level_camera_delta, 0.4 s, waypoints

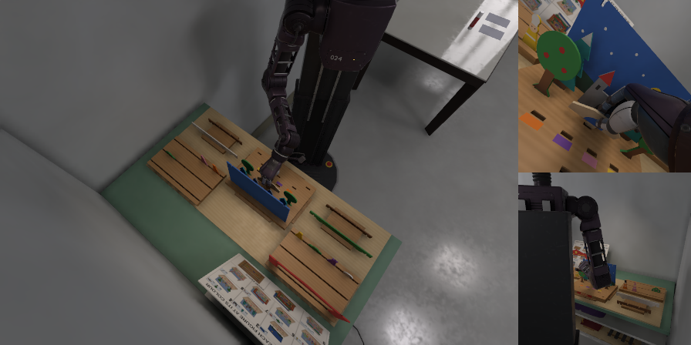R 39 1020 434, -12 98 -15, -63 -19 -76, 0, tips 12 33 105, 21 44 105, 4 45 105, -9 36 47, -19 35 42. Base. Camera 1953, 0 90 43, 100 0 0

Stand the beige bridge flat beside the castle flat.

R498508499499501502500t501513496i498493497m500495497r500500500l500500500 B500500500
